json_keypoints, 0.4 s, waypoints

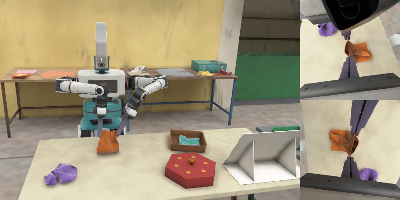R 561 -51 944, 4 -9 -99, 100 -1 4, 2. L 563 58 947, 2 -47 -88, -100 1 -3, 2. Base. Camera 2008 -117 1606, -93 23 -30, 23 97 4
{"right": {"points": [556.5, -39.7, 1063.3, 550.4, -50.5, 943.4, 572.5, -50.7, 944.3]}, "left": {"points": [560.5, 114.8, 1053.1, 552.3, 58.4, 947.0, 574.6, 58.1, 947.7]}, "base": [0.0, 0.0, 0.000]}

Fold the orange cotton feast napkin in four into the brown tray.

{"right": {"points": [531.4, -29.9, 1094.3, 525.8, -53.5, 976.4, 545.8, -53.7, 977.1]}, "left": {"points": [534.3, 129.8, 1077.4, 525.3, 58.3, 980.7, 549.0, 58.0, 981.6]}, "base": [0.0, -0.2, -0.001]}
